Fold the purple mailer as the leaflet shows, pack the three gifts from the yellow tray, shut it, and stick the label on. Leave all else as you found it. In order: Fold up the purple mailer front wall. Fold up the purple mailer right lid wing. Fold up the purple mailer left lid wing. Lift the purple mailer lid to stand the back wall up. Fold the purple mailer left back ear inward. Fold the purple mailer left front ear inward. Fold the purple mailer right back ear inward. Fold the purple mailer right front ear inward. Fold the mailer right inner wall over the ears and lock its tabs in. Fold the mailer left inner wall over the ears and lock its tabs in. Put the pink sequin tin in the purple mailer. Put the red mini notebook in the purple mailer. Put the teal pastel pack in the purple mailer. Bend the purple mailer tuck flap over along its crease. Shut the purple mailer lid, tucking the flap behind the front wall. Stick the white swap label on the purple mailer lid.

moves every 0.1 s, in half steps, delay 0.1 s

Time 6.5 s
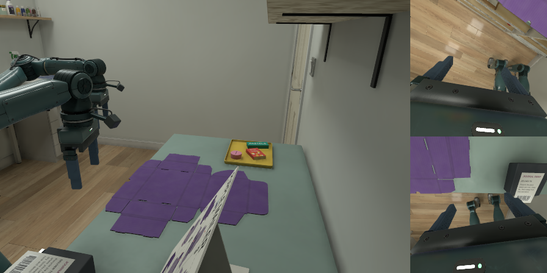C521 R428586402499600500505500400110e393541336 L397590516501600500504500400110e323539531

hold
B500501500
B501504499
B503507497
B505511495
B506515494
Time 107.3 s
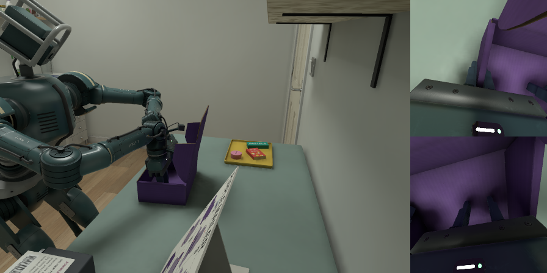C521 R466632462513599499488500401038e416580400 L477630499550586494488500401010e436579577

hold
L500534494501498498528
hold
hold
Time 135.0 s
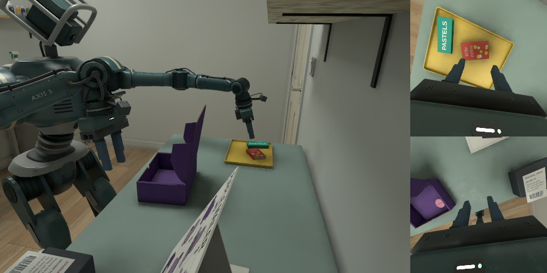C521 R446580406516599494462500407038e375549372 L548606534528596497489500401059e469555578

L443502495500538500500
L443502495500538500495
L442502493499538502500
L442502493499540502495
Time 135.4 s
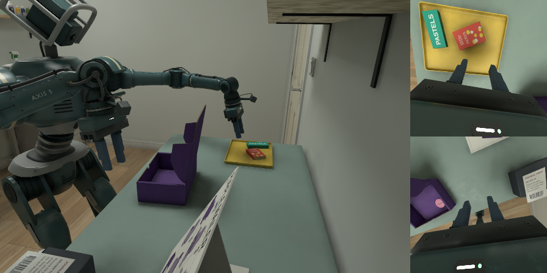C521 R446580406516599494462500407038e375549372 L536606532526596490463500407049e464556588

L443502495501540502500
L445502495500538500495
L444502493500538500500
L443502495501538502495
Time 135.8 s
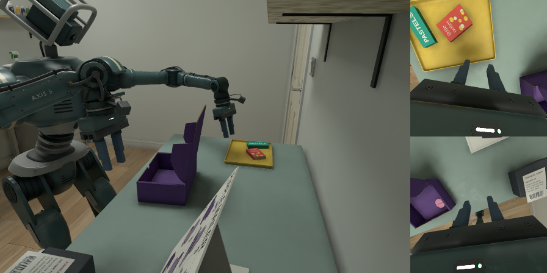C521 R446580405516599494462500407038e375549372 L524606531522596483438501422039e459555596

L445502495499538502500
L445502495499538502495
L444500493500538500500
L442500493500538500495
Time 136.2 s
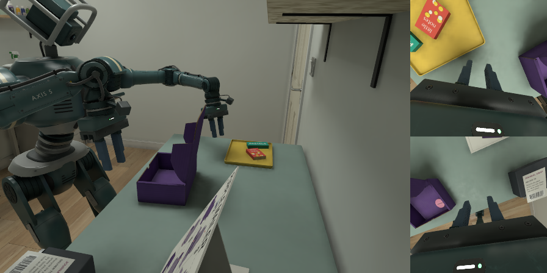C521 R446580406516599494462500407038e375549372 L512607530516596478418500442029e455555601

L443502495499538502500
L443502495499540502495
L445500495500540500500
L443500495500538500495
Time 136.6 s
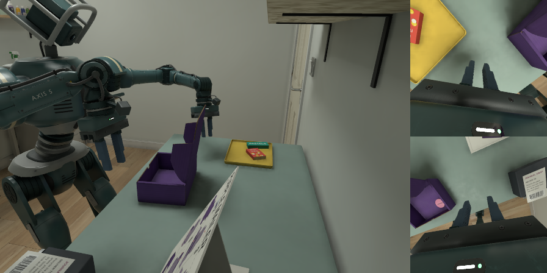C521 R446580406516599494462500407038e375549372 L499607528509596474405500468019e451554605

L443502495501538502500
L443502495501538502496
L444500493500538500500
L442500491500536500497
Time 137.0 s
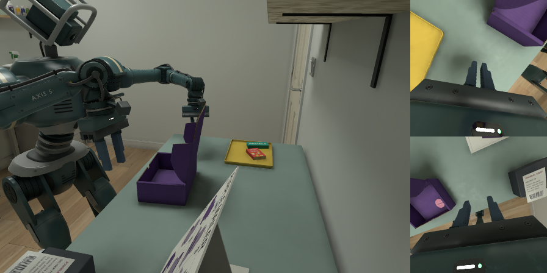C521 R446580406516599494462500407038e375549372 L487607527502596473400500495009e448554607

L429500491500528500500
L415502484500516500497
L415502463500506500500e506496498
L424500436e534500474
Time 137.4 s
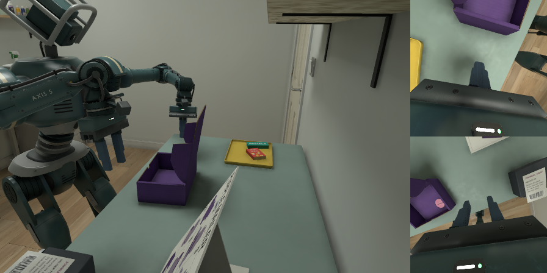C521 R446580406516599494462500407038e375549372 L471607524498596473401501512000e446553608

L451500412e564514441
L471500396e582518415
L484502390e582520398
L487500387
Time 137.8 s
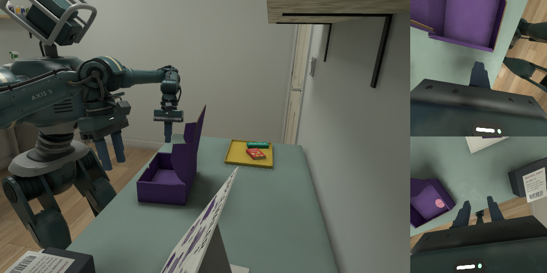C521 R446580406516599494462500407038e375549372 L462607505497596473401500512000e462556592

L492502390
L499504392
L519512395
L534518407
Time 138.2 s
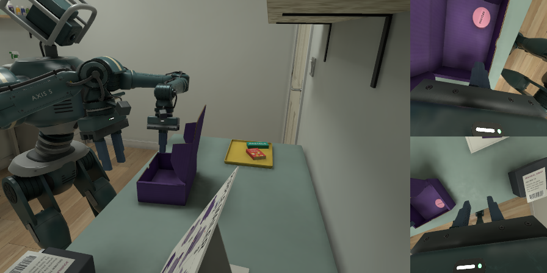C521 R446580406516599494462500407038e375549372 L461608482497596473401500512000e473560568

L529516446
L512506482
hold
hold
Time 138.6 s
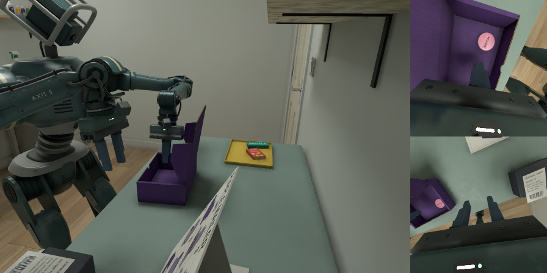C521 R446580406516599494462500407038e375549372 L466610472497596473401500512000e474561562

hold
hold
L479480535500500500540e495484535
L460460571501498502540e486476570
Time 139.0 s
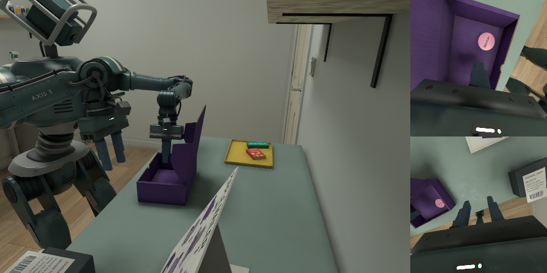C521 R446580405516599494462500407038e375549372 L464609474497596473401500512000e474560564

L463454598502490506540e475472590
L481458605505482511540
L507464606508480514540
L529470604508480514540
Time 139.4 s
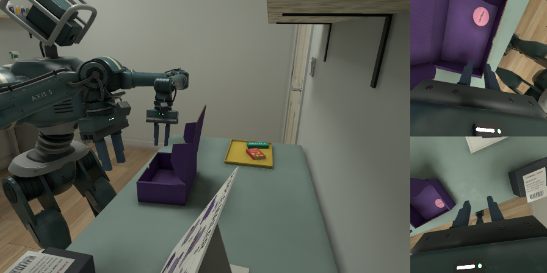C521 R446580405516599494462500407038e375549372 L460600495494597475400494502034e467555584

L549474601506480515540
L563480591506480513533
L573484583508482512500
L575486575507482510500
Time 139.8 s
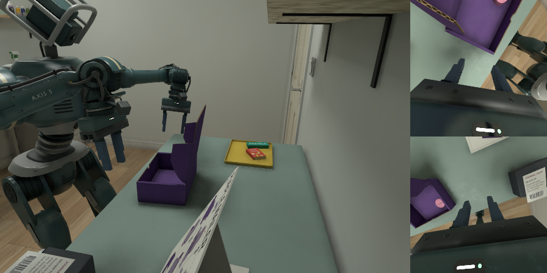C521 R446580406516599494462500407038e375549372 L472595515488597478402484487070e457553598

L546492547504488507500
L517498518
L502500501
hold
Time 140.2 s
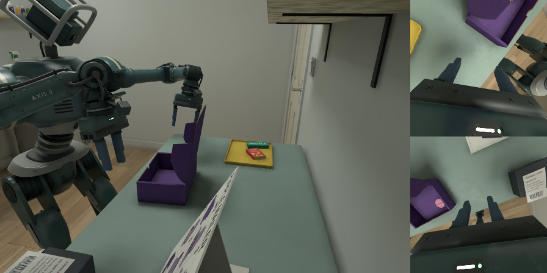C521 R446580405516599494462500407038e375549372 L478594521486597478403481482076e455553600

hold
B498505492
B495513479
B493522466
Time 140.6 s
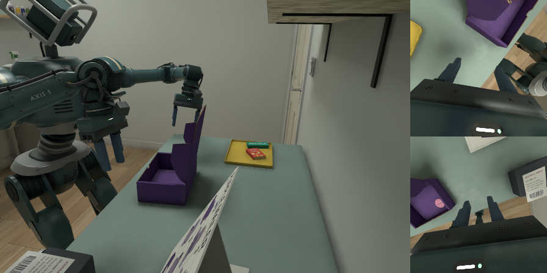C521 R444580405516599493460500408038e372549374 L479594520485597479403482484076e458553600

B491527459
B491527459
B492523464
B495515476
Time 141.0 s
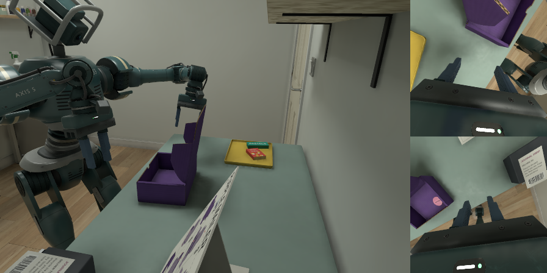C521 R434580408515598491450500414038e359549385 L482594518483597481402482495076e470553600

B498507489
hold
hold
hold
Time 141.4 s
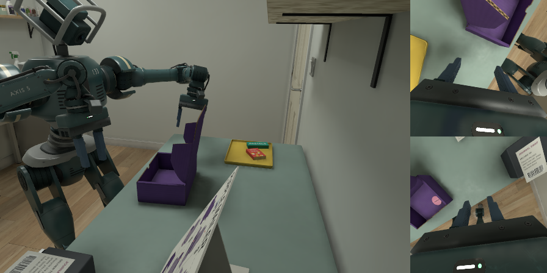C521 R432580409515599491448500415038e357549387 L483594518483597481402482497076e473553599

hold
L507502502
L542506509499496496500
L580512517498490492500
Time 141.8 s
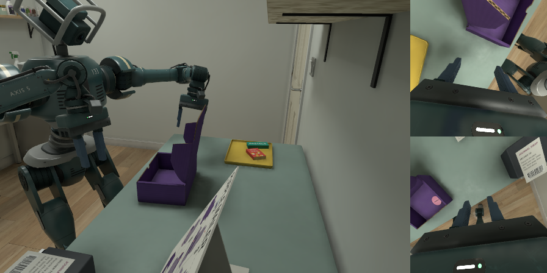C521 R432580409515599491448500415038e357549386 L486595518484597481402483496076e472553600

L600514524497488490500
L600514524497488490500
L600514524497488490500
L602516522497488490500
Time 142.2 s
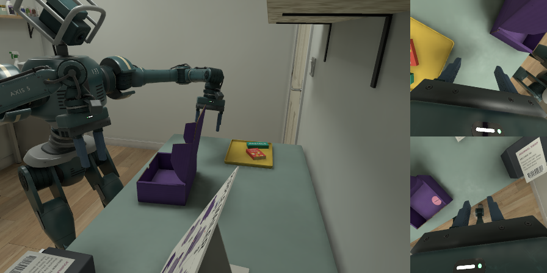C521 R432580409515599491448500415038e357549386 L507598523492597478401489488076e473554599

L602516522497490490500
L602518522497490490500
L600518522498490492500
L600520522498492492500
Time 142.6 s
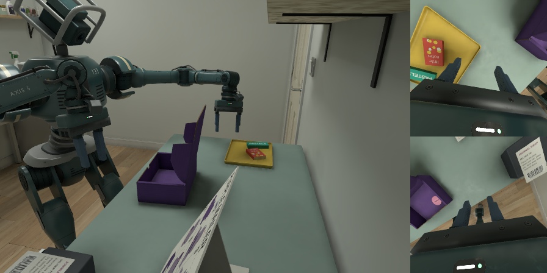C521 R432580409515599491448500415038e357549386 L528601528499597475402494481076e476555594

L602520522498492492500e521502457
L599522520498492492500e521502450
L595532519498492492500e523508442
L586550518498492492500e525516435
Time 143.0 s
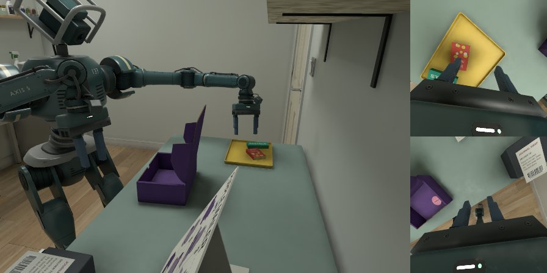C521 R432580409515599491448500415038e357549386 L549606533505596474403498475076e481557583

L563570511
L541580507
L519556503
hold
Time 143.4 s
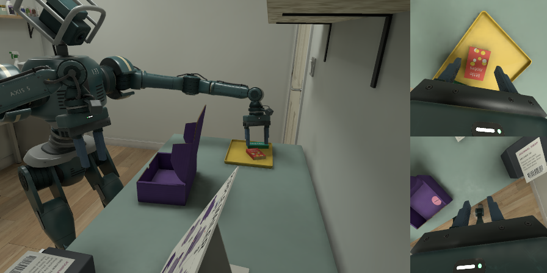C521 R433580409515599491448500415038e357549386 L559620535507596473404499474076e483562572

hold
hold
L497518503500502500500
L493536506
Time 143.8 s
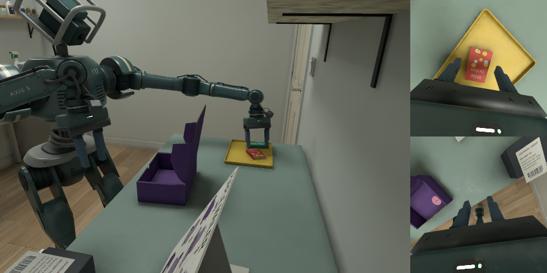C521 R432580409515599491448500415038e357549386 L559621535507596473403500474076e483562572

L493552506
L497552503
L498534501
hold
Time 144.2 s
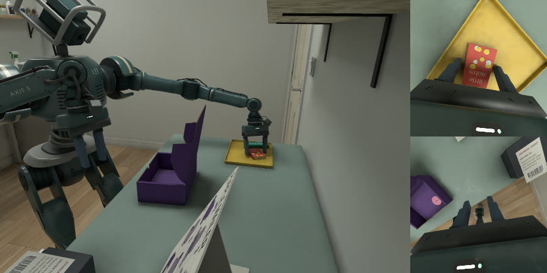C521 R432580409515599491448500415038e357549386 L558631536507596473403500474076e483566572

hold
hold
L500504500501500502495
hold
L498504499501500502495
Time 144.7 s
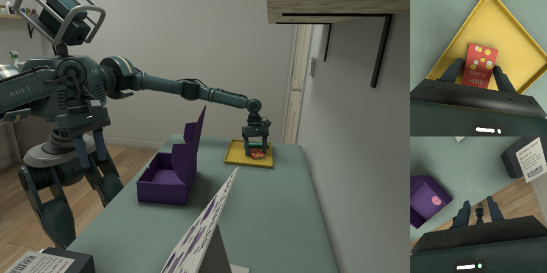C521 R432580409515599491448500415038e357549386 L558631536508596473403500474071e483566572

hold
L498504499501502502495
hold
L498504499501500502495
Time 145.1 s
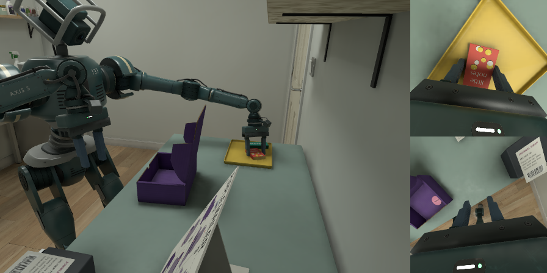C521 R432580409515599491448500415038e357549386 L558631536507596474403501475063e483566571

hold
L498504499498500501495
hold
hold
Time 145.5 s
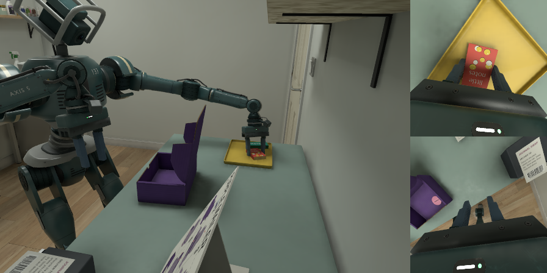C521 R432580409515599491448500415038e357549386 L558631536508596473403501474058e483566572

L498504501501500502500
L494482500501500502505
L481440499
L460416499500496500500e486458577
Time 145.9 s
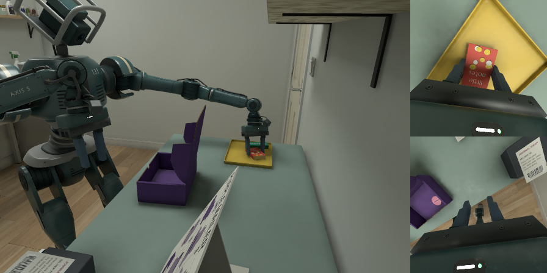C521 R433580409515599491448500415038e357549386 L556626536507596473403500474058e482564576

L431426498502488501500
L410456498505480505500
L398476497508474506500
L389488496508472506500
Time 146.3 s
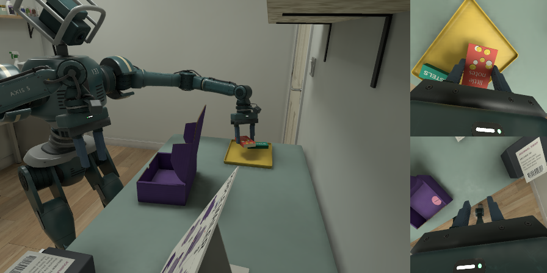C521 R433580409515599491448500415038e357549386 L539615535509597478407500462058e476558594

L384492495508470506500
L386492494506470507500
L387488488506472507500
L389482481508472508500
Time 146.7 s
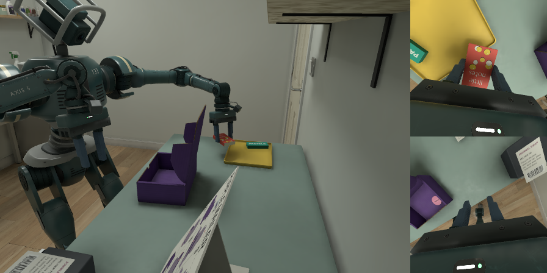C521 R433580409515599491448500415038e357549386 L515613534509598484417499444058e468555605

L394476471508470508500
L397472466508468506500
L398468460508468506500
L400466455510468506500
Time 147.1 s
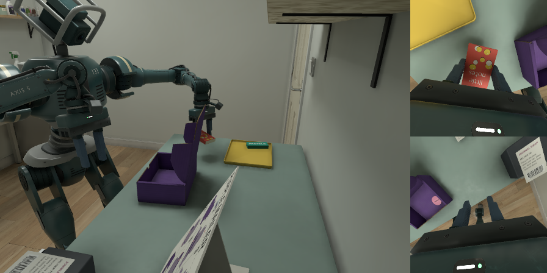C521 R432580409515599491448500415038e357549386 L493607527507599492432499427058e469555604

L401466451510468506500e537494448
L404470448507470504500e540496435
L411474440504470501500e543498424
L417482426499470498500e545504407
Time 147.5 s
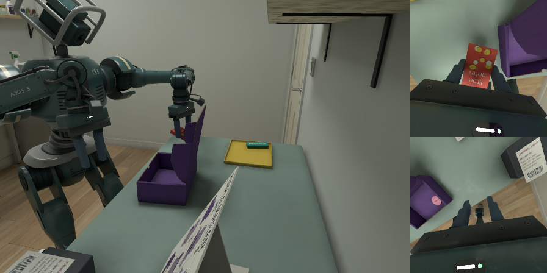C521 R432580409515599491448500415038e358549387 L473601516506600499450502414058e477554591

L428494414495470491500
L442506404493470483500
L457516398493470481500
L477522394490470480500
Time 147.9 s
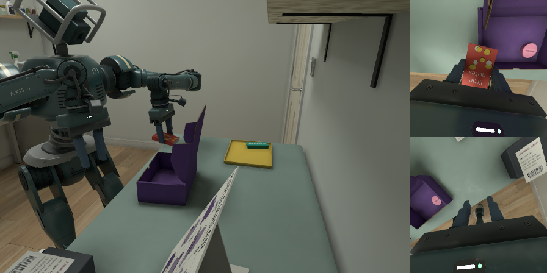C521 R432580409515599491448500415038e357548386 L461602497516599498470503405058e485557565

L498532397490468480500
L525536402491472484500e492512405
L554534412495484491500e494506441
L565526434
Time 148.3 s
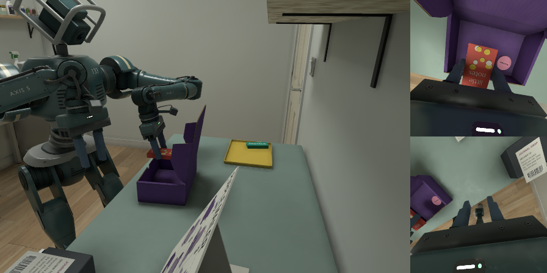C521 R432580409515599491448500415038e357549386 L465608476527596497488501401058e485560544

L541514468
hold
L502500501
L502500501
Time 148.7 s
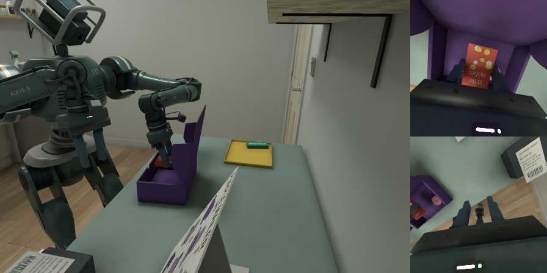C521 R432580409515599491448500415038e357549386 L470610472527596497488500401058e484560543

L504512499
L504542499
L505570496
L507582496500502500500
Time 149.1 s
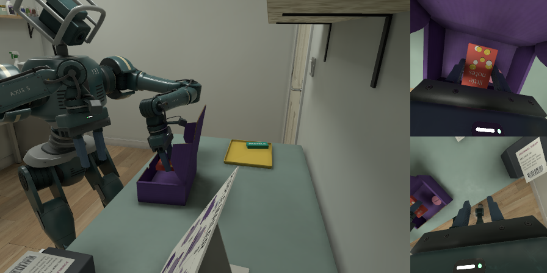C521 R432580409515599491448500415038e357549386 L471618471527596497488500401058e484564543

L505576496
L501558498e496520499
L500538500
L500516500
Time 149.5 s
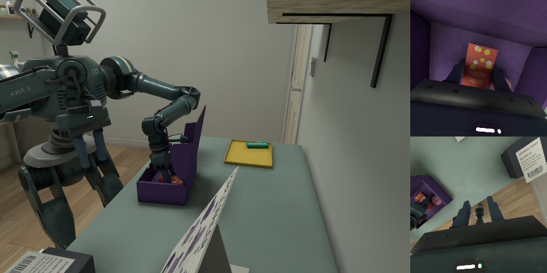C521 R432580409515599491448500415038e357549386 L472631471527596497487500401058e483569543

hold
L500504500
hold
L500504500502500499510
L500504500500500500509
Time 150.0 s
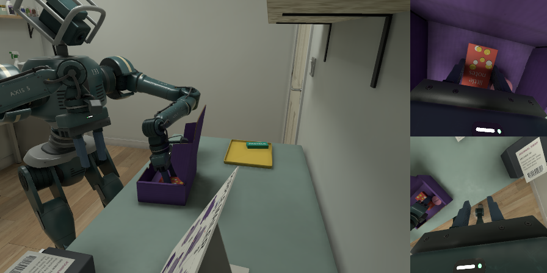C521 R432580409515599491448500415038e357549386 L472631471527596496487500401059e483570543

hold
hold
L498488501
L490446501
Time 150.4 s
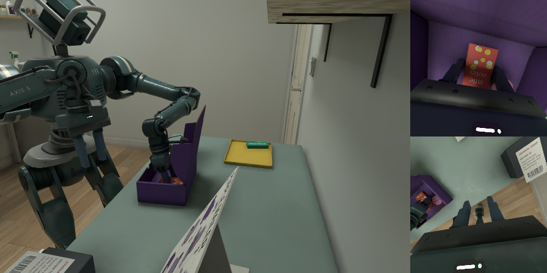C521 R432580409515599491448500415038e357549386 L471630471527596496487499401066e483569543

L478406502
L462396506
L455410523
L459432555e509464525
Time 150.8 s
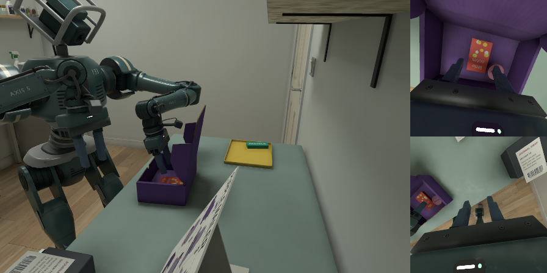C521 R432580409515599491448500415038e357549386 L464611473527596496487499401066e484562542

L476456584e512454557
L494480604e510460587
L506496610e503480609
L511502615e492494621
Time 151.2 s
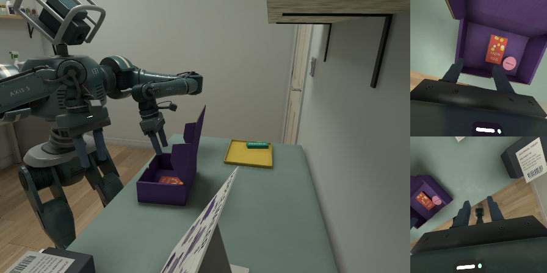C521 R432580409515599491448500415038e357549386 L462605493528596496487499401066e486555559

L515500612e482494630
L523502612502498501500e468496638
L539502601502496501500e455494637
L563502584500494500500
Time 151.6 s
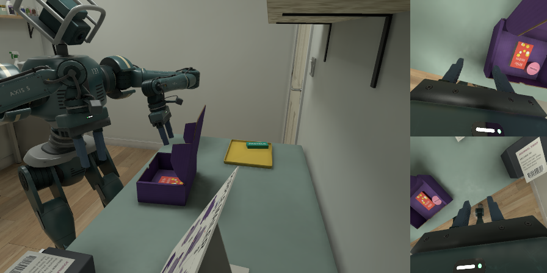C521 R433580409515598491448500415038e357548386 L467605515527596496488500401066e479554587

L583504566500494500500
L597502552502494499500
L602502544502494499500
L605502541500494500500
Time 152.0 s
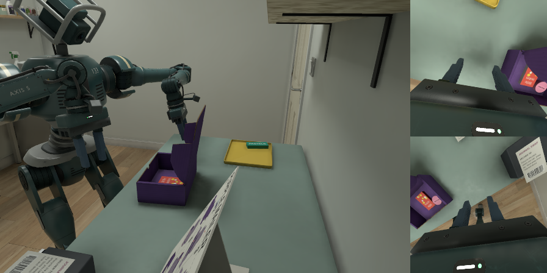C521 R432580409515599491448500415038e357548386 L486606527527596498492500400066e469552604

L605502541500494500500
L605502541500494500500
L605502541
L605502541502494499500
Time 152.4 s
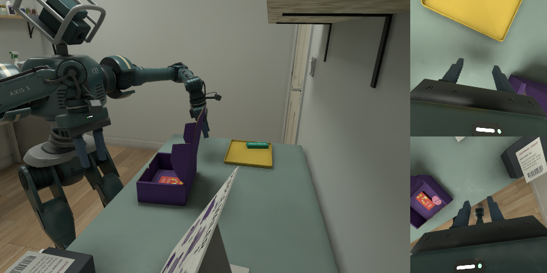C521 R432580409515599491448500415038e357548386 L508606536527596498496500400066e466552607

L602502540501494498500
L602502538499494498500
L604502539499494498500
L604502537500494500500
